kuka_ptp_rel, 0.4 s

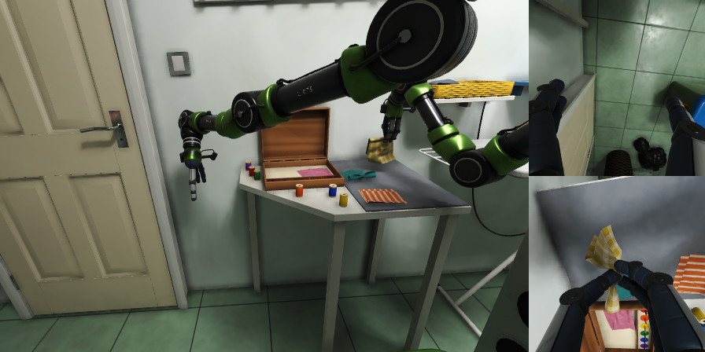R joints -18 31 106 -14 -94 -166, 630 -67 937, 7 0 -100, -100 3 -7, 0, tips 0 -5 146, 12 5 147, -12 6 148. L joints 42 64 21 -28 -115 -47, 529 683 818, 0 0 -100, -100 0 0, 126, tips 0 75 145, 12 -74 147, -12 -74 147. Torso joints 494. Base. Camera -313 480 1200, 92 -5 -39, -7 -100 -4

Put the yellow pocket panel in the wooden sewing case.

R: PTP_REL {A1 0.55, A2 -1.32, A3 2.56, A4 0.11, A5 -2.18, A6 -0.45}
R: GRIP(0.4)
L: PTP_REL {A1 0.00, A2 -0.03, A3 0.06, A4 -0.01, A5 -0.03, A6 -0.02}
